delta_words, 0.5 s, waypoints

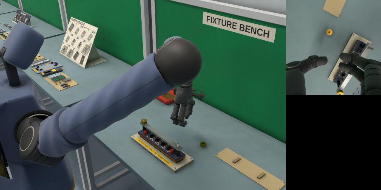R 138 795 1179, -1 100 1, -51 0 -86, 30, tips 0 -27 159, 15 26 160, -15 26 160. Base. Camera 927, -3 49 87, 100 5 0

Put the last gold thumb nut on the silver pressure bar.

R right 64 down 21 near 20 ccw 44 tipright 1t500501499i500501499m500500500 B500501500
